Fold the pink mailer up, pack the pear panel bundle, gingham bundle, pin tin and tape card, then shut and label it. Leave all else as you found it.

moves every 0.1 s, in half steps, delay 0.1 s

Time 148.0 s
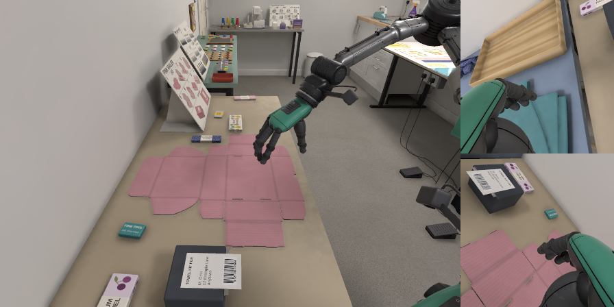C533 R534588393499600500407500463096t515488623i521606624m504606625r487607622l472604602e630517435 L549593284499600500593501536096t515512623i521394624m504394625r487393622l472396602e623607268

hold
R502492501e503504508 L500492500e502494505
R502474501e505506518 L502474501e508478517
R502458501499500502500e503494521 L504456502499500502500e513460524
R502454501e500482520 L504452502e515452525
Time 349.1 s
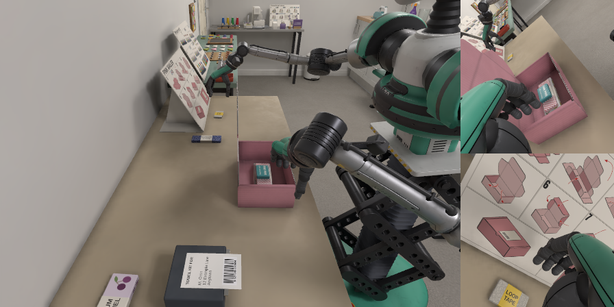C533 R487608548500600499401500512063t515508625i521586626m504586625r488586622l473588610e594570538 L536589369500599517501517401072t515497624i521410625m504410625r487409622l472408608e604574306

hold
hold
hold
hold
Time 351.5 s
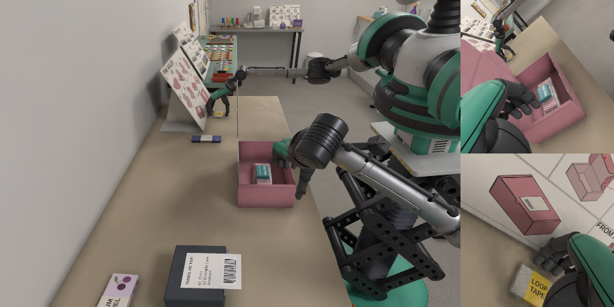C533 R486631549499600500401499514059t515510625i521584625m504585625r488584622l473587610e594577533 L536589368500599517501517401072t515497624i521410625m504410625r487409622l472408608e604574306

Rt500504500i500495500m500495500r500495500l500497499
Rt500504500i500495500m500495500r500495500l500496500
Rt500504500i500495500m500495500r500495500l500495500
Rt500504500i500495500m500495500r500495500l500494500
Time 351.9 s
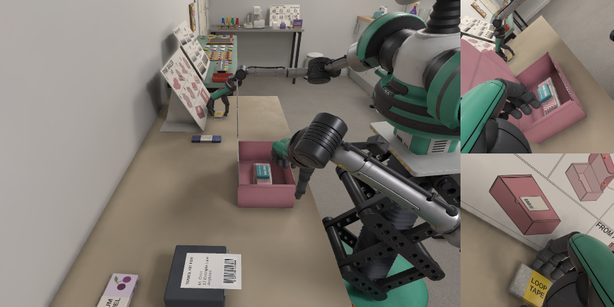C533 R487631549500600500401500514047t515515625i521577625m504578625r488577622l473583609e594577534 L536589369500599517501517401072t515497624i521410625m504410625r487409622l472408608e604574306

Rt500504500i500496500m500495500r500495500
Rt500504500i500495500m500495500r500495500l500495500
Rt500504500i500496500m500495500r500495500l500495500
Rt500501500i500501500m500501500r500495500l500494500
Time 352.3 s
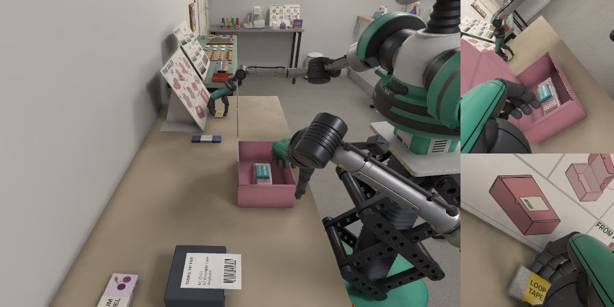C533 R487631549500600500401500514038t515519625i521572625m504572625r488571622l473577609e594577534 L536589369500599517501517401072t515497624i521410625m504410625r487409622l472408608e604574306

R500492500t500507499i500498500m500500499l500494500
R500454500t500514497i500495499m500498499r500498499
R500414500t501516496i500492498m500496499r500497499e505468522
R504398497500498500500t501514496i500491498m500494499l500497500
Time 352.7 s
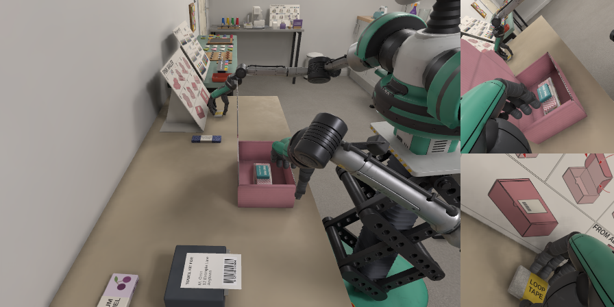C533 R486627549500600500401500514031t515524624i521570625m504571625r488567622l473570609e594576534 L536589369500599517501517401072t515497624i521410625m504410625r487409622l472408608e604574306

R509404491500494500500t501509498i500493499l500496500
R517424479500488500500t499494503i500501501m500498501r500497501l500496500
R517456479500488500500t499493504i500501502m500498502r500496501l500495500
R510486489t499495503i500500501m500498501r500496500l500495500
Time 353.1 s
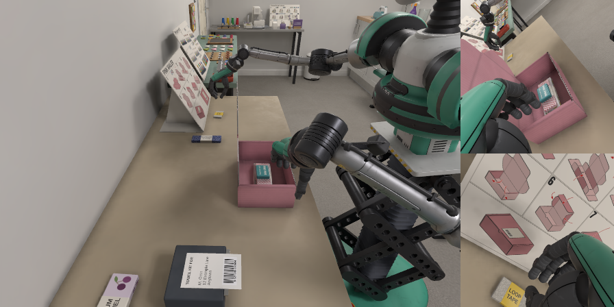C533 R488607547499600500400499509012t516536621i521561624m504566624r488565621l473566609e596569539 L536589369500599517501517401072t515497624i521410625m504410625r487409622l472408608e604574306

Rt499501501i500497501m500495500r500494500l500495500
Rt500504500i500496500m500495500r500494500l500495500
Rt500505500i500496500m500495500r500495500l500495500
Rt500505500i500494500m500495500r500494500l500495500
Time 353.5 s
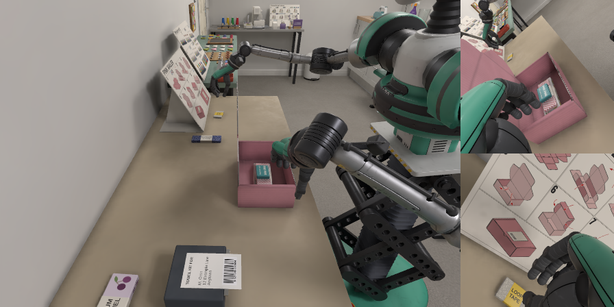C533 R489606545500600500400500507014t515532624i521561626m504562625r488558622l473560609e597569540 L536589369500599517501517401072t515497624i521410625m504410625r487409622l472408608e604574306

Rt500504500i500495500m500495500r500495500l500495500
Rt500504500i500495500m500495500r500496500
Rt500504500i500494500m500495500
R500502500t500494500i500508500m500507500r500511500l500509500
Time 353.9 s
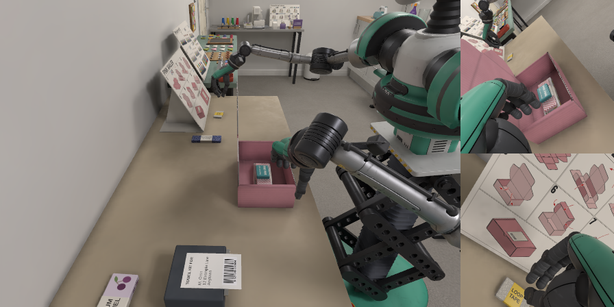C533 R490606545500600500400500507002t515538624i521555626m504556625r488552622l472554609e597569540 L536589369500599517501517401072t515497624i521410625m504410625r487409622l472408608e604574306

R499508502500502500500t500487500i500516501m500512500r500517501l500515500
R496514503500504500500t500482500i500519500m500517500r500521500l499519500
R496516505500504500500t500481500i500519499m500517500r500518499l500518500
R496516505t500481500i500518499m500518500r500518499l499520500
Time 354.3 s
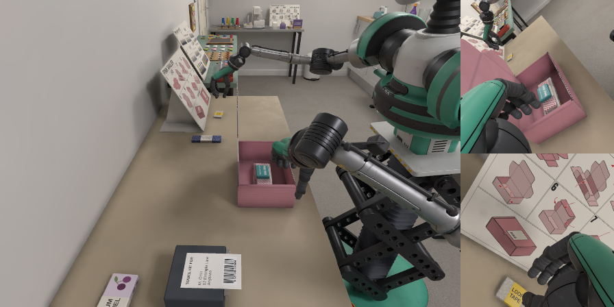C533 R489607546500600500400500508023t515528625i521567627m504565625r488567623l472567609e597569540 L536589369500599517501517401072t515497624i521410625m504410625r487409622l472408608e604574306

R498518504500504500500m500514500l501514500
R498516504
R496516505500504500500
R496516505500504500500
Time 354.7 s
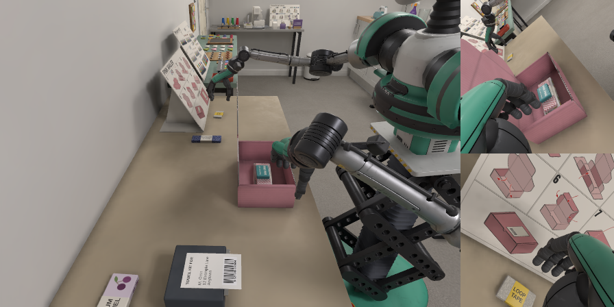C533 R488611546500600500401500510059t515510625i521584626m504584625r487584622l472587609e596571539 L536589369500599517501517401072t515497624i521410625m504410625r487409622l472408608e604574306

R496516505500504500500
R496514505
R496514503500504500500
R497514505
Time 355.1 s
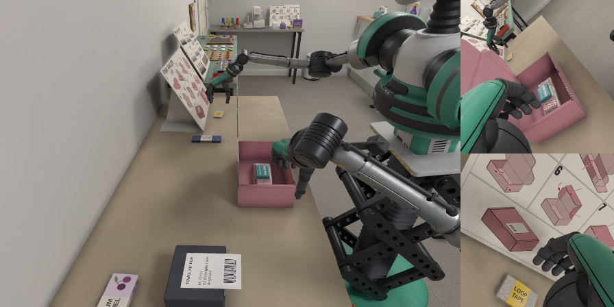C533 R487614547500600500401500513061t515509625i521585626m504584625r487585622l473587609e595572538 L536589369500599517501517401072t515497624i521410625m504410625r487409622l472408608e604574306

R497516505500504500500
R496516505
R496516503500504500500
R496522503
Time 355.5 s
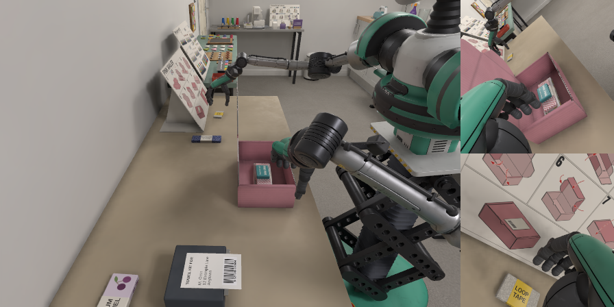C533 R487618548500600500401500515061t515509625i521585626m504584625r487585622l473587609e594573537 L536589369500599517501517401072t515497624i521410625m504410625r487409622l472408608e604574306

R499538502
R502548501
R503548499
R500540500
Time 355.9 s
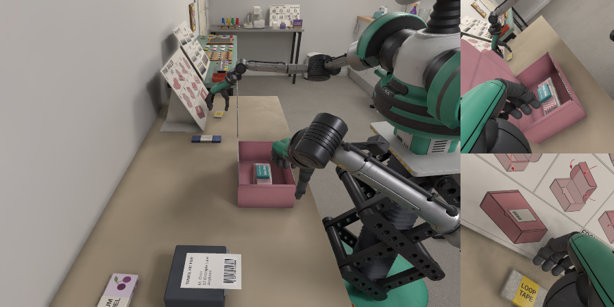C533 R486627549500600499401500517061t515509625i521585626m504584625r487585622l473587609e594576534 L536589369500599517501517401072t515497624i521410625m504410625r487409622l472408608e604574306

R500528500
R500516500
hold
R503506499501500498500
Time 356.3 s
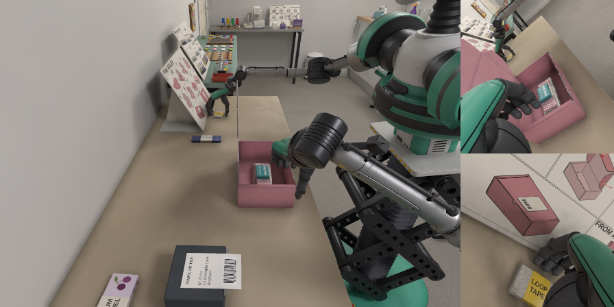C533 R486631549499600500401499517060t515509625i521585626m504584625r487585622l473587609e593577533 L536589369500599517501517401072t515497624i521410625m504410625r487409622l472408608e604574306

Rm500501500
hold
Rt500506500i500495500m500495500r500495500l500496500
R502504501
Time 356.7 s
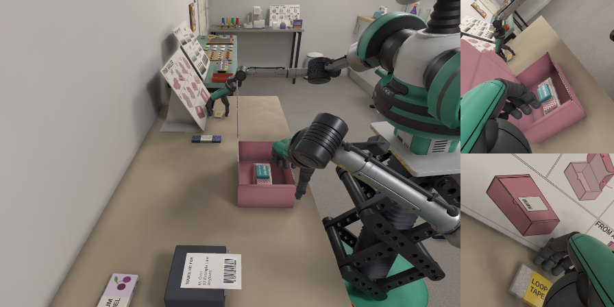C533 R486631549499600500401499517061t515509624i521585625m504584625r487585622l473587609e594577533 L536589369500599517501517401072t515497624i521410625m504410625r487409622l472408608e604574306

Rt500505500r500495500l500496500
Rt500504500i500495500m500495500r500495500l500497500
Rt500504500i500495500m500495500r500495500l500497500
Rm500495500r500495500l500497500
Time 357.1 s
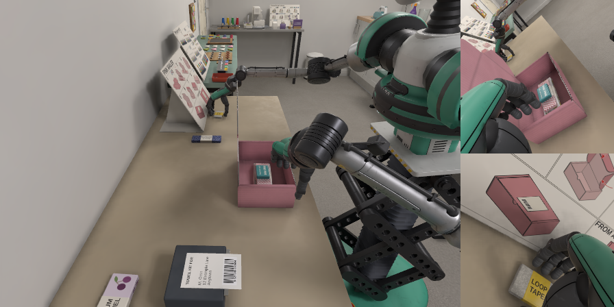C533 R486631549500600500401500517051t515514625i521581626m504578625r488578622l473581610e593577533 L536589369500599517501517401072t515497624i521410625m504410625r487409622l472408608e604574306

Rt500504500i500495500m500495500r500495500l500497500
Rt500504500i500495500m500495500r500495500l500497500
Rt500505500i500495500m500495500r500495500l500497500
Rt500505500i500494500m500495500r500495500l500497500
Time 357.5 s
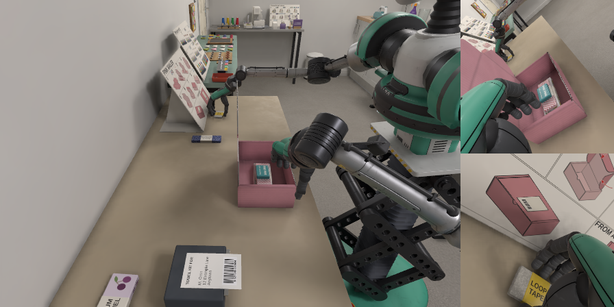C533 R486631549499600500401500517041t515517625i521577626m504571625r488571622l473577610e593577533 L536589369500599517501517401072t515497624i521410625m504410625r487409622l472408608e604574306

Rt499500500i500494500m501500500r500495500l500496500
Ri500494500m500501500r500495500
Ri500494500r500500499l500496500
Ri500493500r500501500l500496500
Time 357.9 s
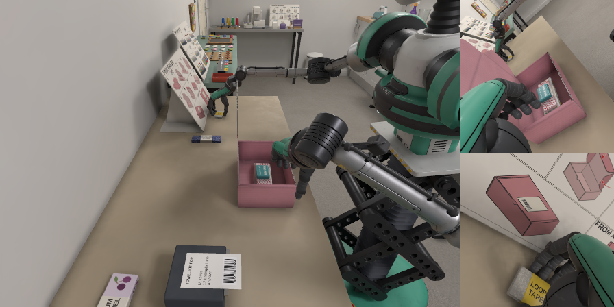C533 R486631549499600500401499517040t515517625i521572626m504571625r487567622l473574610e593577533 L536589369500599517501517401072t515497624i521410625m504410625r487409622l472408608e604574306

Ri500493500l500496500
Rt500501500i500495500l500495500
R503496499t501510498i500495498m500498499r500499500l500496500
R503482499t502518497i499491497m500496499r500498499
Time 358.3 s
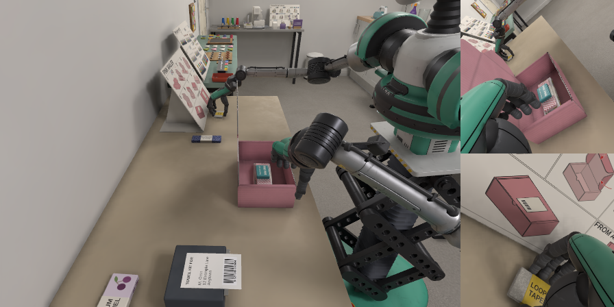C533 R486631549499600500401499517039t514516625i521569626m504571625r487569622l473568610e593577533 L536589369500599517501517401072t515497624i521410625m504410625r487409622l472408608e604574306

R504452500t502524495i499489497m500494499r500497499
R509420500t502521496i499487497
R516406499t502521495i500486496m501494498l500498500
R521408492500496500500i500485496r500499500
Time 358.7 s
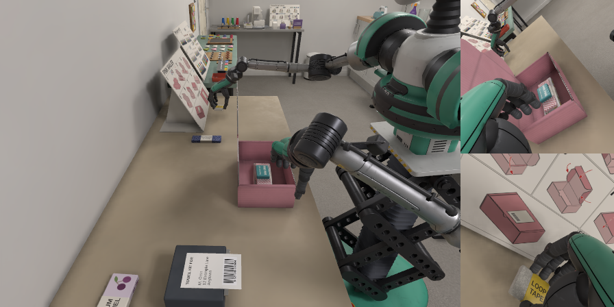C533 R487619549500600500401500517035t515520624i521570626m504570625r487566621l473566610e595574536 L536589369500599517501517401072t515497624i521410625m504410625r487409622l472408608e604574306

R527426480500488500500
R533448467498482499500
R540472453498474499500e535478525
R545486442498468499500
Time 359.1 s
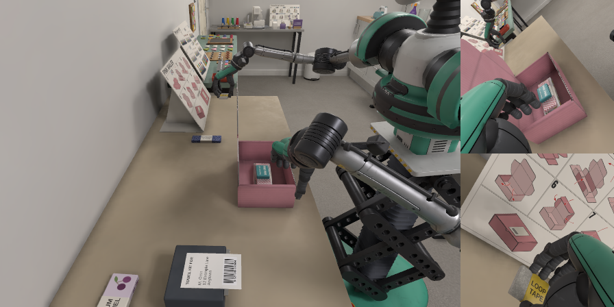C533 R494605543499600500400499507035t515520624i522570626m505570625r487566621l473565610e601569541 L536589369500599517501517401072t515497624i521410625m504410625r487409622l472408608e604574306

R548496436498464499500
R549498434498464499500
R549500434498464499500
R549500434498464499500
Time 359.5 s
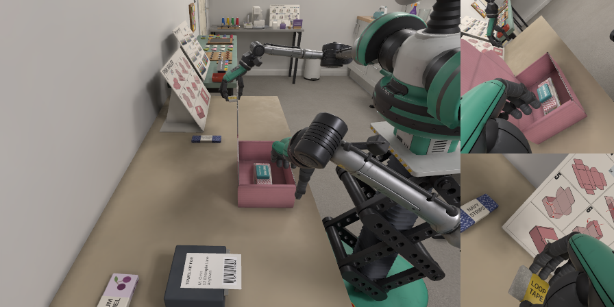C533 R504604530499600501402499482035t515520624i522570626m505570625r487566621l473565610e609565546 L536589369500599517501517401072t515497624i521410625m504410625r487409622l472408608e604574306

R549500434498464499500
R548500436498464499500
R548498436498464499500
R549498434498464499500
